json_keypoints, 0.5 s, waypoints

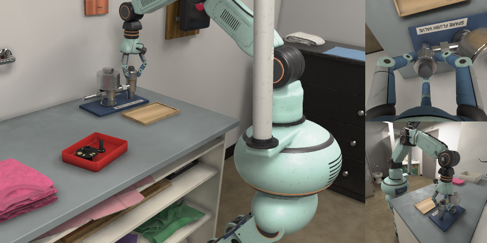R 615 -3 121, 0 0 -100, 68 73 0, 41, tips 0 -30 146, 25 14 145, -24 14 145. Base. Camera -522 1158 607, 55 -74 -39, -79 -61 7
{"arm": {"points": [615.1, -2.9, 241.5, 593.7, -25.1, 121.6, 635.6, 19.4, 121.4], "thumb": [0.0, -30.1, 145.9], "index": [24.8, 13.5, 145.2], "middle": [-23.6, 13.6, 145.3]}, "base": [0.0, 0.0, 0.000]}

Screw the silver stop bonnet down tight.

{"arm": {"points": [616.1, -5.8, 242.4, 593.2, 1.3, 122.5, 637.4, -11.7, 122.2], "thumb": [0.0, -16.8, 140.9], "index": [9.9, 5.4, 138.3], "middle": [-9.9, 3.7, 138.8]}, "base": [-0.1, 0.0, 0.000]}
